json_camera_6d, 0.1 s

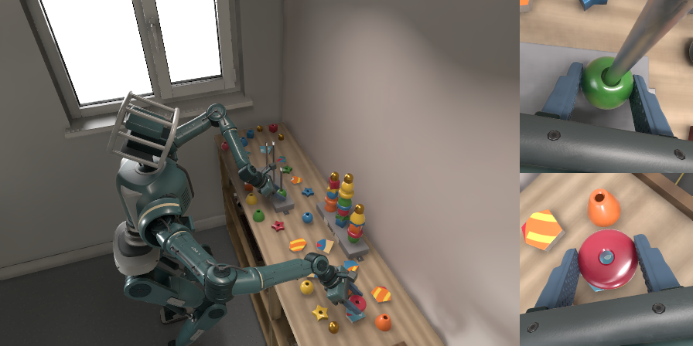R 314 416 1181, 69 67 29, -28 61 -74, 54. L 96 96 1643, 70 46 54, 19 61 -76, 47. Base. Camera 1166, -3 -78 -63
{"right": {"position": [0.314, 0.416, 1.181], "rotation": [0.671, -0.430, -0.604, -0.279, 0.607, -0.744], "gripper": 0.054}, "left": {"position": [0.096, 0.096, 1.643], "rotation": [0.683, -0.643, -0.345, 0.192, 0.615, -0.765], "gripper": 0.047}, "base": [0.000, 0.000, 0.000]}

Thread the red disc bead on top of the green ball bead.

{"right": {"position": [0.294, 0.383, 1.204], "rotation": [0.681, -0.455, -0.574, -0.229, 0.613, -0.756], "gripper": 0.044}, "left": {"position": [0.096, 0.097, 1.645], "rotation": [0.685, -0.642, -0.344, 0.192, 0.615, -0.765], "gripper": 0.059}, "base": [0.000, 0.000, 0.000]}
